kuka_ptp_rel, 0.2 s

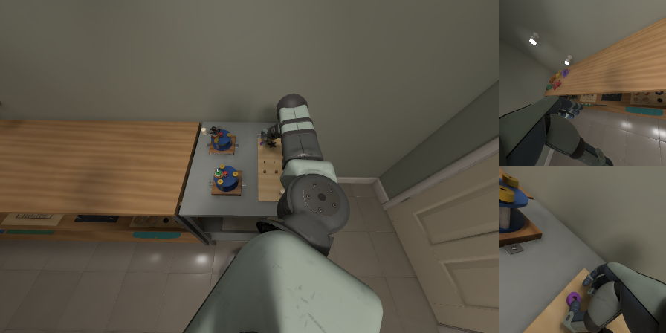R joints 95 55 -15 63 -26 8 6, 429 -641 29, 19 18 -96, 67 -74 0, 18, tips 14 18 90, 14 61 92, 5 36 62, -8 34 55. L joints 151 49 52 106 68 -10 -37, 511 276 422, 0 0 -100, -100 0 0, 81, tips 13 10 103, 18 -89 104, 3 -89 105, -11 -90 102. Torso joints 811. Base. Head -54 55. Camera 96 -60 733, 33 -46 -82, -81 -59 0

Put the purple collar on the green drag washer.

R: PTP_REL {A1 -0.96, A2 -0.02, A3 0.68, A4 -0.69, A5 0.00, A6 -0.07, A7 0.25}
R: GRIP(17.9)
